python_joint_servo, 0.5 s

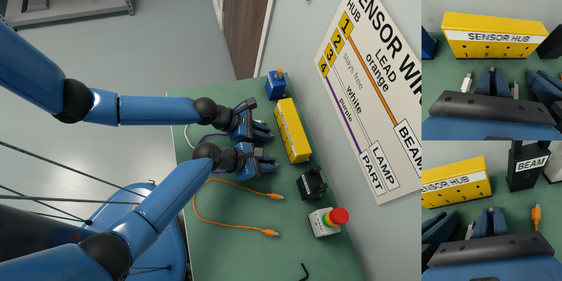R joints -33 11 64 125 45 75, 595 -36 21, 80 -17 -58, -21 -98 0, 14. L joints -13 8 68 20 -22 156, 623 59 19, 76 -31 -57, -38 -92 0, 14. Torso joints 802. Base. Camera 348 -236 777, 13 40 -91, 94 -35 -2
right.servo_j([-0.574, 0.186, 1.125, 2.185, 0.786, 1.303])
right.gripper.move(0.014)
left.servo_j([-0.229, 0.135, 1.186, 0.350, -0.389, 2.722])
left.gripper.move(0.014)
torso.move(0.802)
base.move(0.000, 0.000, 0.000)

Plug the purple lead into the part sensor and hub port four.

right.servo_j([-0.574, 0.175, 1.161, 2.204, 0.800, 1.276])
right.gripper.move(0.000)
left.servo_j([-0.226, 0.099, 1.280, 0.313, -0.445, 2.762])
left.gripper.move(0.000)
